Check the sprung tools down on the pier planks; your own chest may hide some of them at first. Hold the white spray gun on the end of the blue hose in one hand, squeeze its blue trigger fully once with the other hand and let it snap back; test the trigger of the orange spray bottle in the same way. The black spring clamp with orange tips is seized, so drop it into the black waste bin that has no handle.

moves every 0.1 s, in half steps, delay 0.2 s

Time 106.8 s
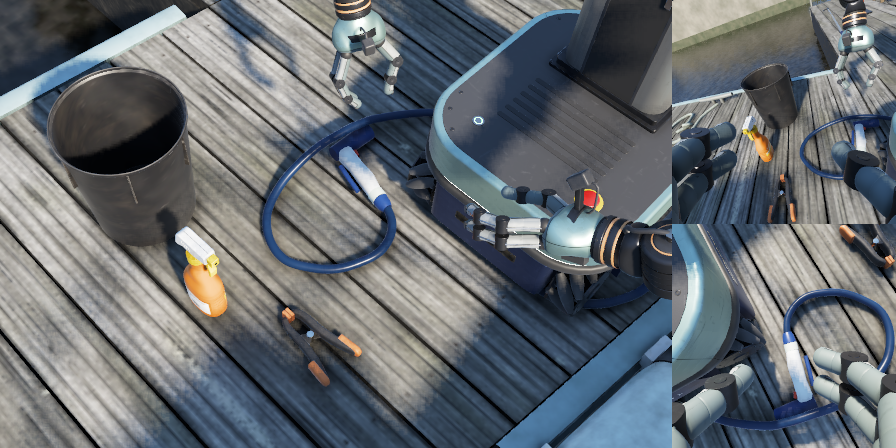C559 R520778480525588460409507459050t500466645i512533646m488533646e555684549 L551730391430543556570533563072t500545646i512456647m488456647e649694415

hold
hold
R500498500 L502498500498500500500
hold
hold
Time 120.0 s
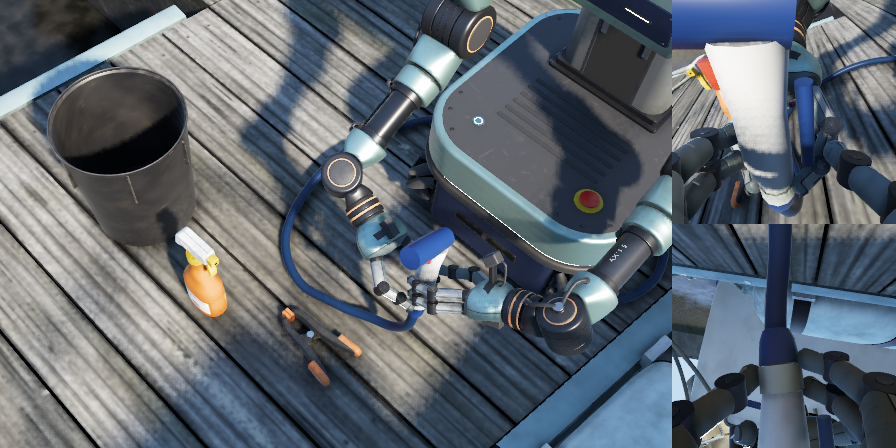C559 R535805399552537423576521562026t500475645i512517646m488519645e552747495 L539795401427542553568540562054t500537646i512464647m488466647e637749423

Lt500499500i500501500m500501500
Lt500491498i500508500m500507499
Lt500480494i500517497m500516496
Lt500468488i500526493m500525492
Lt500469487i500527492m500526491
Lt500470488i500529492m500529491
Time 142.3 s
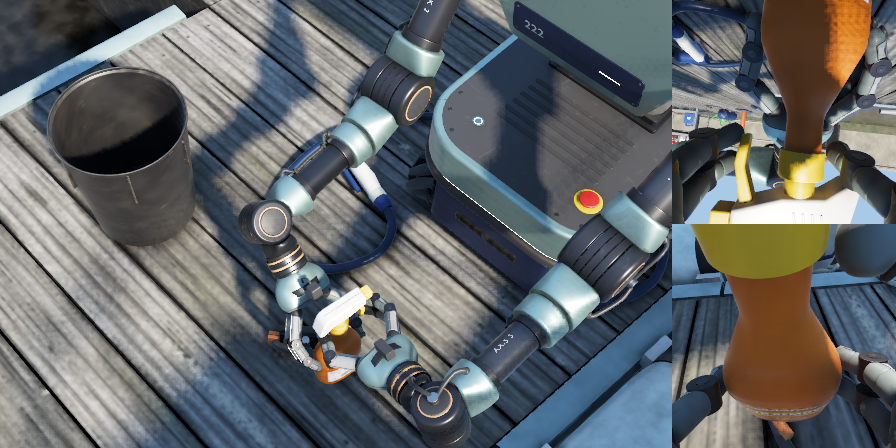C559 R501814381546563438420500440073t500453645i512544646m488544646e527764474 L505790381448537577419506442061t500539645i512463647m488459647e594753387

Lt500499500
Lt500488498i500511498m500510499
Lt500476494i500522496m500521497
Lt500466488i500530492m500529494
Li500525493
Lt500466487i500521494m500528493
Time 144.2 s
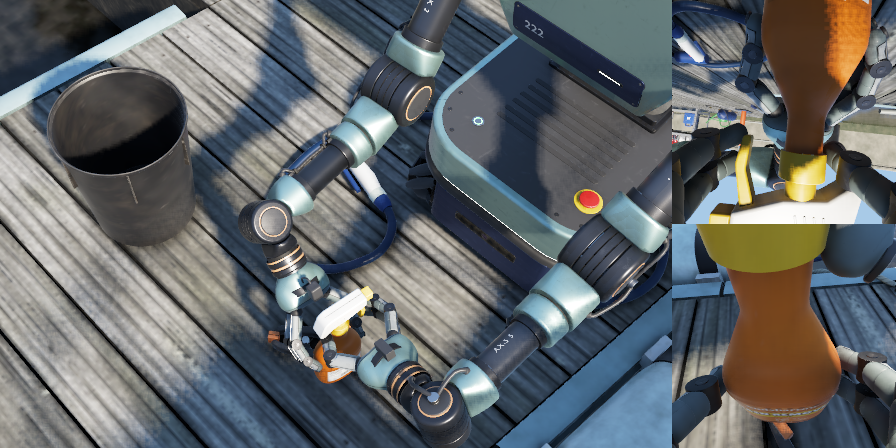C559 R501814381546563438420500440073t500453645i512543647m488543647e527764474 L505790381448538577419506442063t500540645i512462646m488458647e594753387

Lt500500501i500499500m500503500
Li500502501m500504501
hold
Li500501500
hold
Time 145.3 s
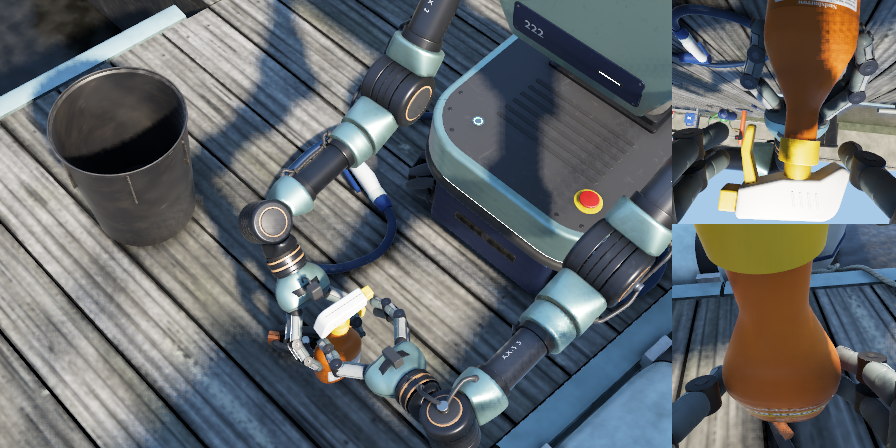C559 R501814381546563438420500440073t500453645i512543647m488543647e528764474 L510787374448538577419506442083t500551646i512450647m488450647e597752383

R449508530510524504500 L546464435
R427510546512536506500 L534470449
R418508557512544508500i500483498 L525480465
R414504563512548508500 L512488484
R412498567510550508500 L506494494
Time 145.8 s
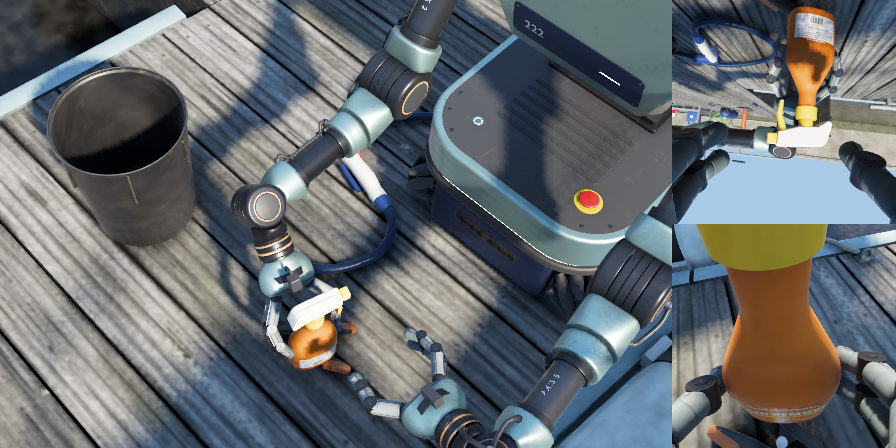C559 R486817389528570434408501462073t500453645i512543647m488543647e527768483 L520779359448537577419506442083t500551646i512450647m488450647e601747374

R414492567506550508500
R416488569504552508500
R420488564500558508500 L500498502
R422492562498566506500
R432498554492568504500
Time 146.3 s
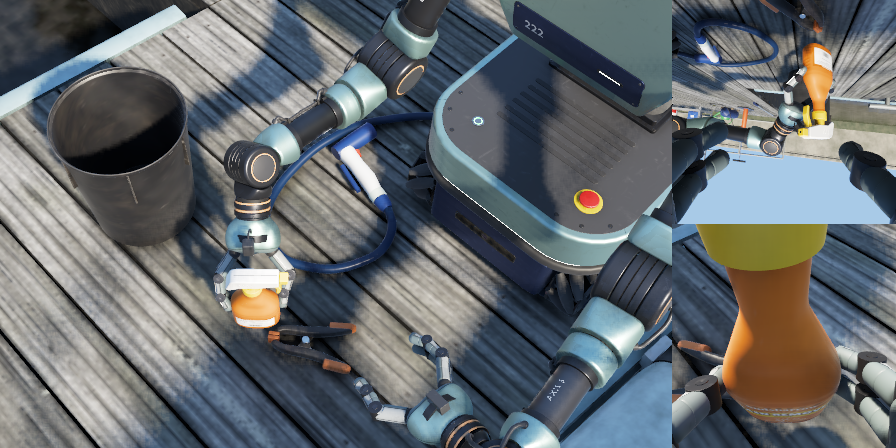C559 R460817409486574435401495516073t500453645i512543647m488543647e527772498 L520779358448537577419506442083t500551646i512450647m488450647e601747373

R437502548486568504500
R447508542480564503500
R455516535476556505500
R473540523484536504500
R490558508492516502500
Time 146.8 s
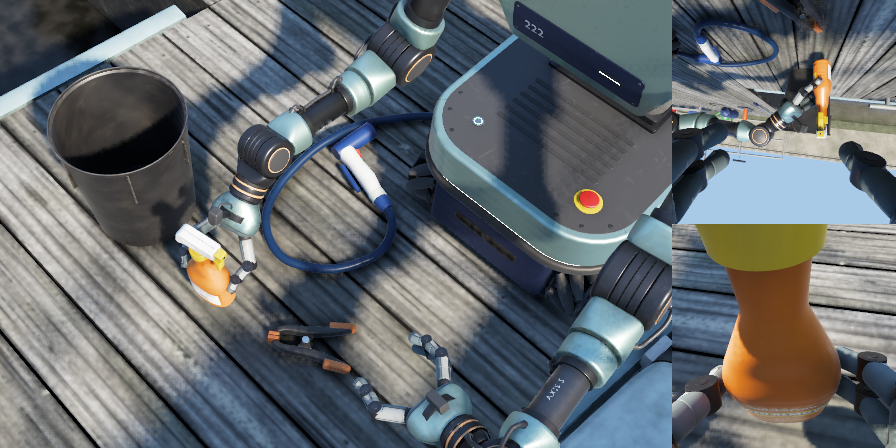C559 R445819420451565442423499564073t500453645i512543647m488543647e532775506 L520779358448538577419506442083t500551646i512450647m488450647e601747373

R500554502
R502538502
R502520500
hold
hold
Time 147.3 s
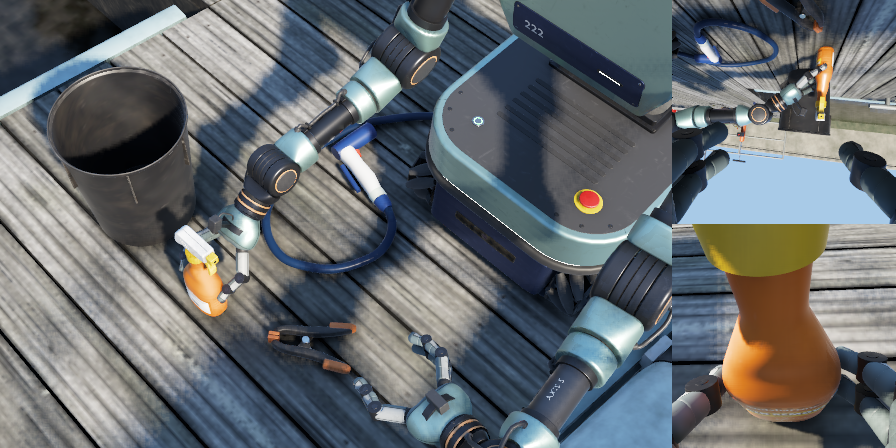C559 R443831421446563443428501569073t500453645i512543647m488543647e533775504 L520779358448538577419506442083t500551646i512450647m488450647e601747373

hold
R500498500t500511499i500491499m500491499
Rt500500499i500500501m500499500
Rt500499500i500502500m500502500
Rt500498500i500503500m500503500
Rt500497501i500504500m500504500
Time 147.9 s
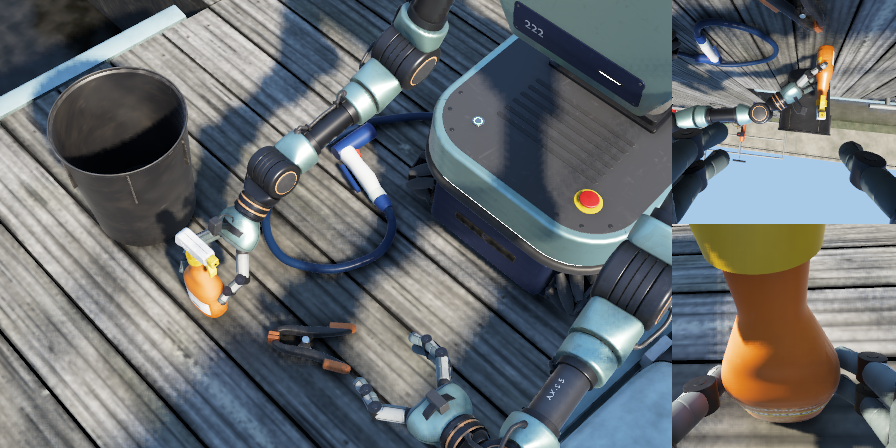C559 R443831421446563443428500569077t500450645i512545647m488545647e533775504 L520779358448538577419506442083t500551646i512450647m488450647e601747373

Rt500493500i500508500m500508500
Rt500493500i500509500m500509500
hold
Rt500498500
Rm500502500
hold
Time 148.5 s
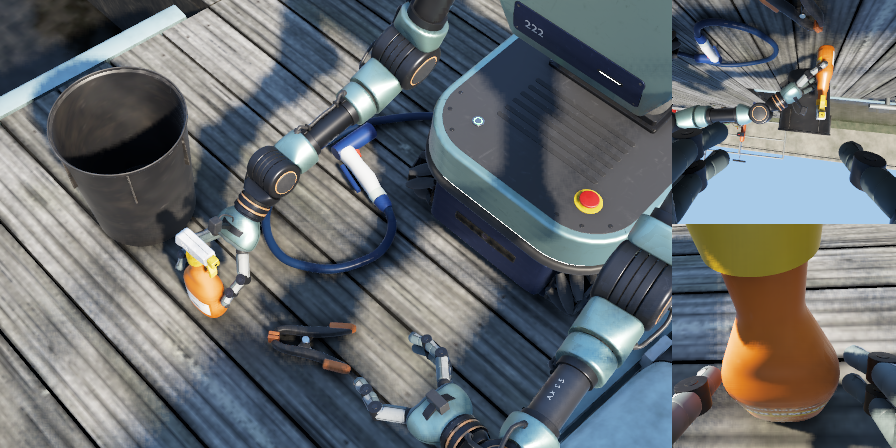C559 R443831421447563443428501569094t500443645i512554647m488554647e533775504 L520779358448538577419506442083t500551646i512450647m488450647e601747373

hold
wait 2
R514474516t500496501i500505500m500505500
R527456529502500498500t500506501i500497500m500497500
R529468539514498490500t500507500i500497499
R519494539523494481500t500506500i500491500m500491500
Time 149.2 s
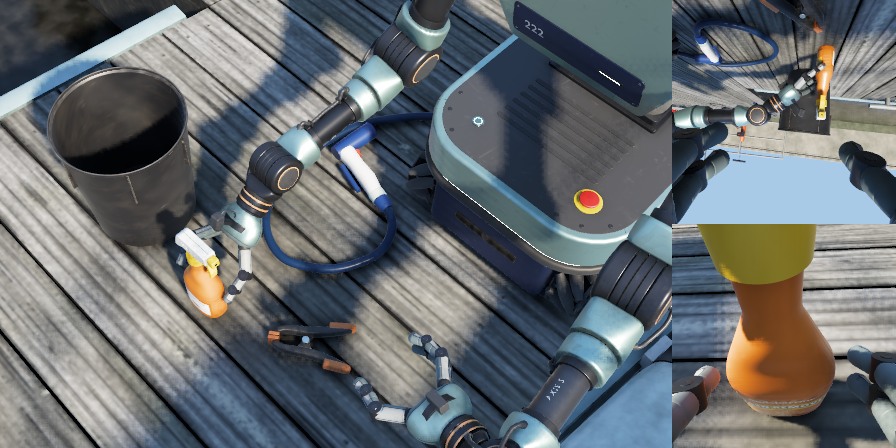C559 R446827424447564444428501569098t500442646i512557647m488557647e536776508 L520779358448537577419506442083t500551646i512450647m488450647e601747373

R505522524525494477500t500503500i500496500m500496500
R494534504521494479500i500496500m500496500
R496526496514496486500
Rt500502500
Ri500497500m500497500
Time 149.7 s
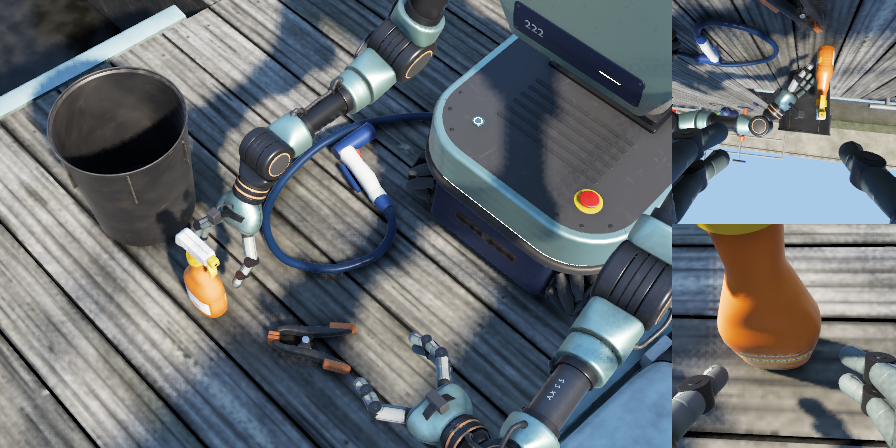C559 R448832429462581456425500566083t500449646i512549647m488549647e531774506 L520779358448538577419506442083t500551646i512450647m488450647e601747373

Rt500513500i500489500m500489500
Rt500503500i500497500m500497500
Rt500499500i500503500m500502500
R510488508t500487500i500514500m500513500
R529470521t500486500i500514500m500514500
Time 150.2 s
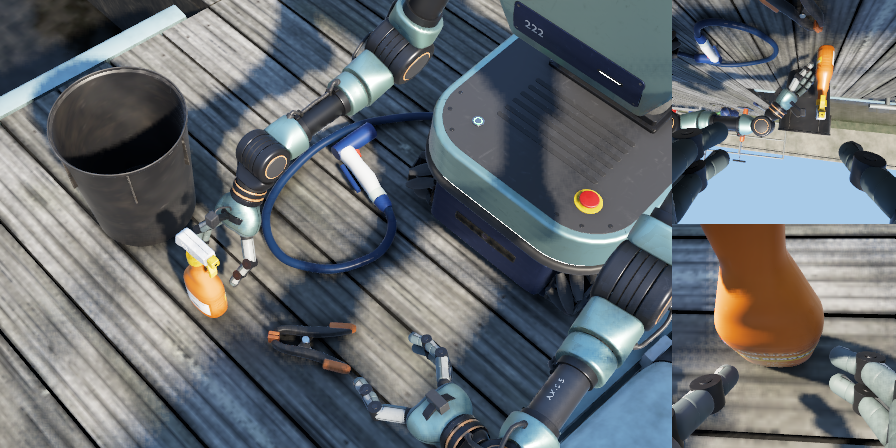C559 R449832429462581456425500566076t500453646i512546647m488546647e530774506 L520779358448538577419506442083t500551646i512450647m488450647e601747373

R547460529508498496500
R563460526520492485500t500495499
R566468512533486473500
R562476494543480463500
R557476472543474459500
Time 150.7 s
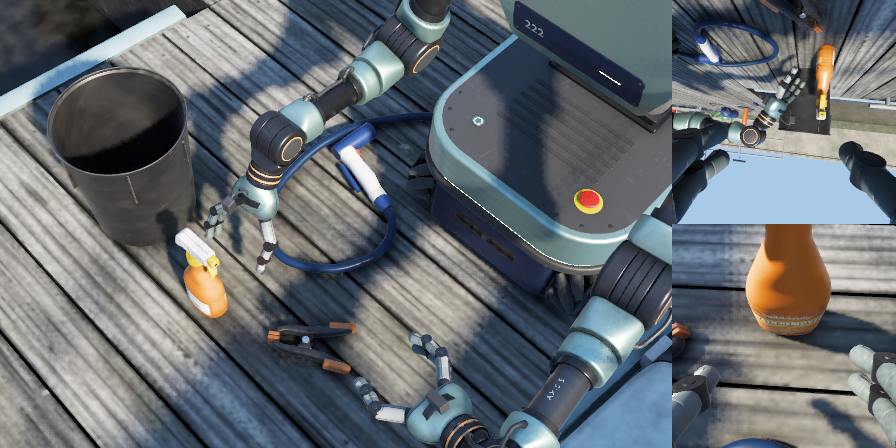C559 R461824435472590465421499562099t500441646i512557647m488558647e535776510 L520779358448537577419506442083t500551646i512450647m488450647e601747373

R563470456539464459500
R560480434525458471500
R547508411502456488500
R531538403482460505500
R519552405472468517500
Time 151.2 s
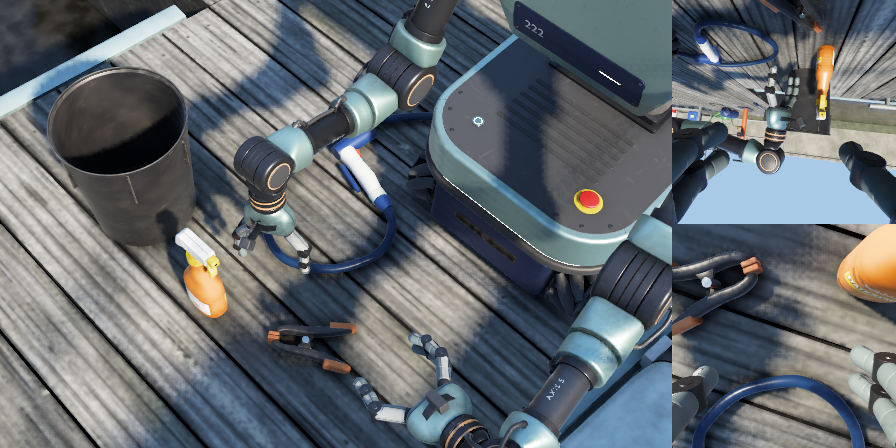C559 R477821421504599487406509534100t500441645i512558647m488558647e531770484 L520779358448538577419506442083t500551646i512450647m488450647e601747373

R514548418471476519500
R512536436476482517500
R507520464484490512500
R504508484
hold
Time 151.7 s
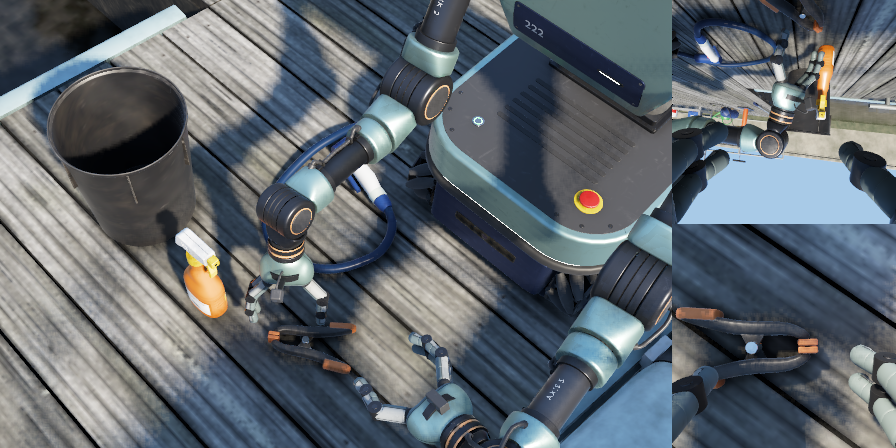C559 R481832402497594467401500512100t500441645i512558647m488558647e537770478 L520779358448537577419506442083t500551646i512450647m488450647e601747373

R500498500
hold
R498508498t500502500i500498500m500498500
R494524490500498500500
R494536488t500502500
R498540492498498500500
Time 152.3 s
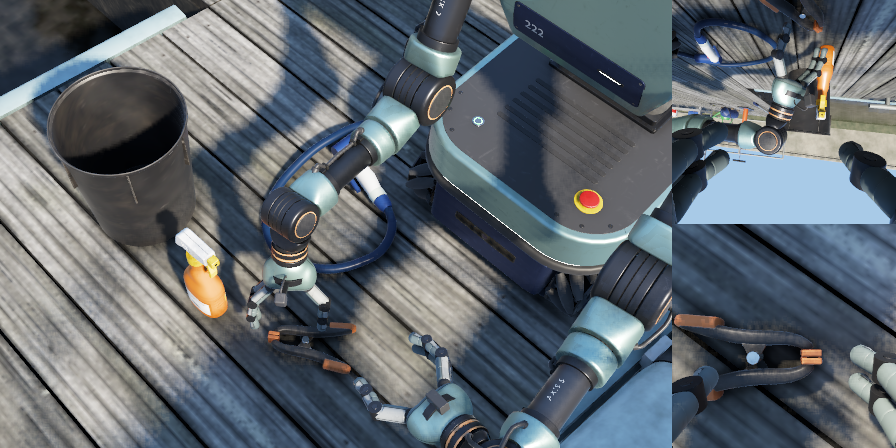C559 R480835400496594466401500511097t500442645i512556647m488557647e536769478 L520779358448537577419506442083t500551646i512450647m488450647e601747373

R502538498498498500500
R504532502
R504522502
hold
hold
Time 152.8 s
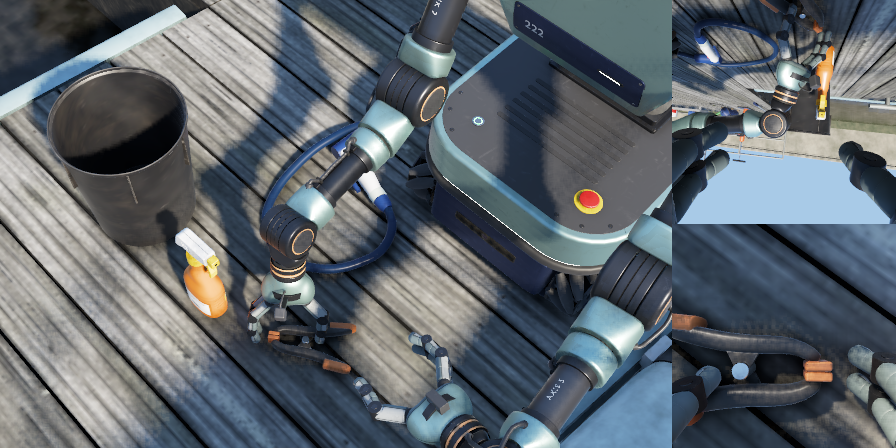C559 R480844399497594466400500510096t500443645i512556647m488556647e534768476 L520779358448538577419506442083t500551646i512450647m488450647e601747373

hold
Rt500504500i500496500m500496500
hold
Ri500496500
Rt500503500i500495500m500495500
Rm500495500
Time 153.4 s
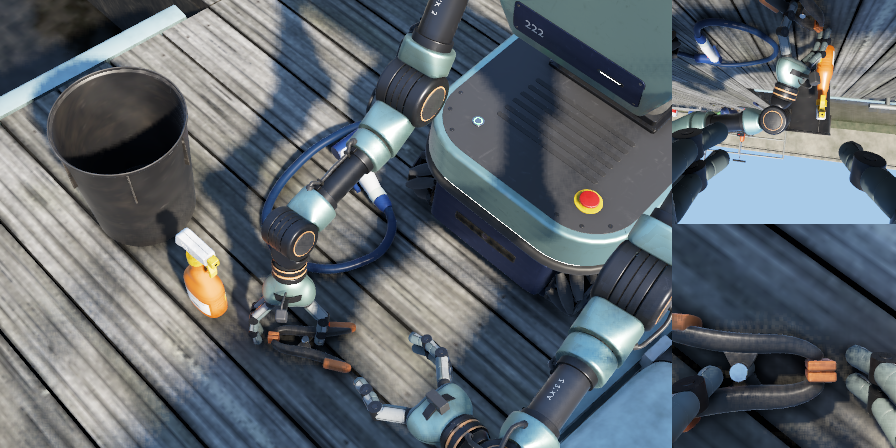C559 R480844399496594466400500510091t500446645i512553647m488555647e534768476 L520779358448537577419506442083t500551646i512450647m488450647e601747373

Rt500503500i500495500m500495500
Rt500503500i500495500m500494500
R502500500t500503500i500495500
Rt500503500i500495500m500494500
Ri500495500m500494501
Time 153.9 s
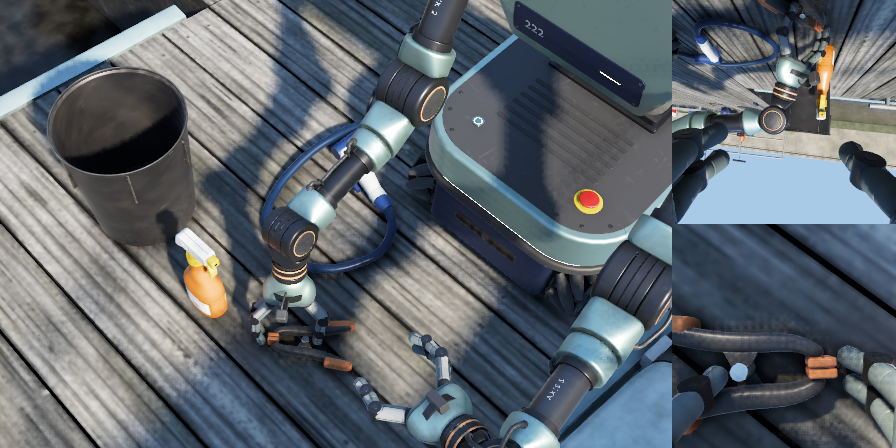C559 R480845399496594466400500510082t500450645i512545647m488552646e534768476 L520779358448537577419506442083t500551646i512450647m488450647e601747373

Rt500503501i500500499m500493501
Ri500501500
Rt500503500
hold
Rt500503500
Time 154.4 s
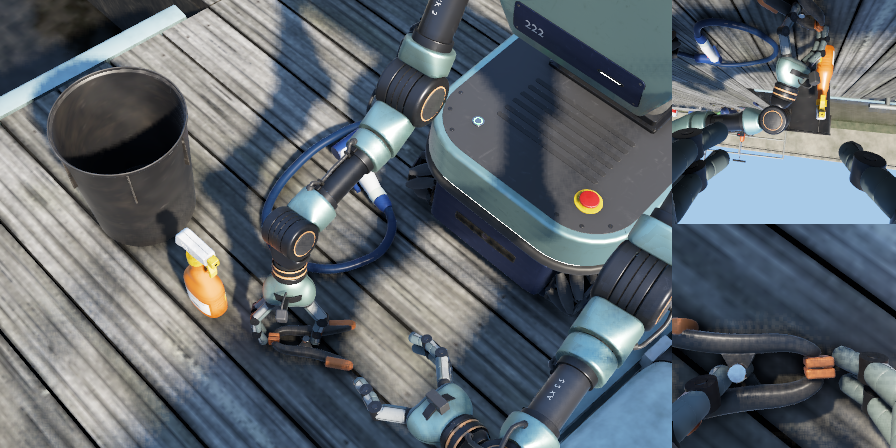C559 R480844399496594466400499510077t500454646i512545647m488550646e534768476 L520779358448537577419506442083t500551646i512450647m488450647e601747373

Rt500503500
Rm500499500
Rt500504500
Rt500506500i500494500m500494501
Rt500519497i500483499m500482500
Rt500531492i500473496m500471497
Rt500533490i500470494m500470496
